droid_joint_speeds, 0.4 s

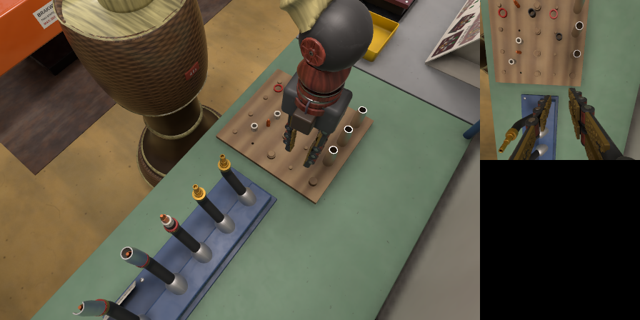R joints 12 21 30 82 -1 47 76, 632 -135 173, -1 -1 -100, 100 4 -1, 35. Torso joints 266. Camera 719 -423 711, -29 33 -90, 82 58 -5

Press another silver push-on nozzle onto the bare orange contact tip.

[-0.32, 0.31, 0.01, -0.22, 0.01, -0.09, -0.82, 0.74, 0.000]
